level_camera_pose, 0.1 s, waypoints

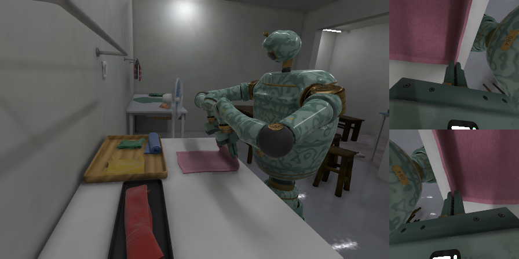R 150 325 956, 32 95 6, -92 33 -22, 4. L 186 323 814, 32 94 9, 92 -33 22, 3. Base. Camera 386, 1 26 97, 100 -6 0
R537581489532595506408533478004 L547581453532594509592467522003 B500500500

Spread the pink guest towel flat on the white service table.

R533584490542590508412543480005 L542583453543590511587456521005
